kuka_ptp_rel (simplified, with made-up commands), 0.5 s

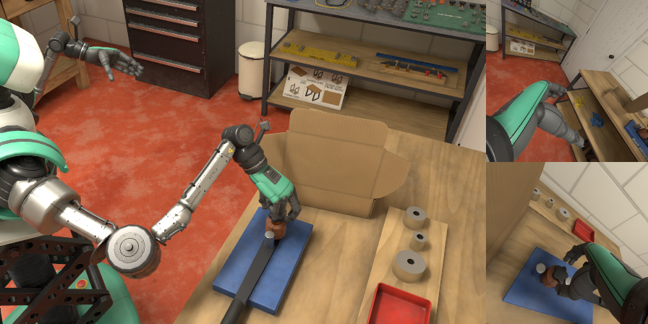R joints 69 60 -42 93 37 -104 72, 569 -447 126, 0 0 -100, 50 -87 0, 51, tips 15 15 124, 24 81 125, 6 81 125, -10 40 66, -21 39 59. L joints 10 37 30 144 70 -82 77, 427 217 222, 28 -85 -45, -91 -38 14, 96, tips 15 12 123, 21 -106 124, 4 -106 125, -13 -107 122, -28 -104 102. Torso joints 207. Base. Camera 123 -1019 891, 39 65 -65, 86 -51 1

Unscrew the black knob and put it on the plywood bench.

R: PTP_REL {A1 -2.20, A2 0.23, A3 -0.16, A4 0.46, A5 -0.39, A6 1.62, A7 1.34}
R: GRIP(18.7)
R: SET_thumb({thumb_x -0.8, thumb_y 5.3, thumb_z 1.0})
R: SET_index({index_x 0.8, index_y -11.4, index_z 0.1})
R: SET_middle({middle_x 0.0, middle_y -15.7, middle_z 0.9})
R: SET_ring({ring_x 0.0, ring_y 0.0, ring_z 3.0})
R: SET_little({little_x 0.0, little_y -1.0, little_z 2.0})
L: PTP_REL {A1 -0.02, A2 -0.02, A3 0.03, A4 -0.03, A5 0.02, A6 0.00, A7 -0.05}
